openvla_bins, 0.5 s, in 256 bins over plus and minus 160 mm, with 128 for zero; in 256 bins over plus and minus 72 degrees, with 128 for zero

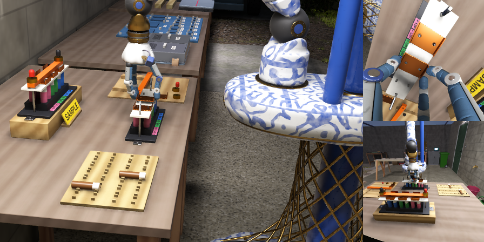R -126 -84 1356, -5 92 39, -99 -8 7, 40, tips 0 -55 152, 12 7 150, -12 7 150. Base. Camera 557, 5 -92 -39

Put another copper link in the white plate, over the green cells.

128 134 130 128 128 128 45 128 128 128 128 128 128 128 128 128 128 128 128
